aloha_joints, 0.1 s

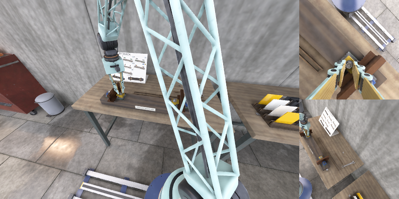R joints -15 28 103 0 49 9, 734 188 134, 0 0 -100, -10 99 0, 23. Torso joints 10. Base. Head -20 42. Camera 59 182 597, 70 -25 -66, -34 -94 0
[-0.262, 0.482, 1.796, -0.001, 0.862, 0.157, 0.13, 0.010, 0.000, 0.000, 0.000, -0.344, 0.727]

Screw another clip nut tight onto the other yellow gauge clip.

[-0.261, 0.483, 1.796, -0.001, 0.862, -0.201, 0.13, 0.010, 0.000, 0.000, 0.000, -0.343, 0.727]
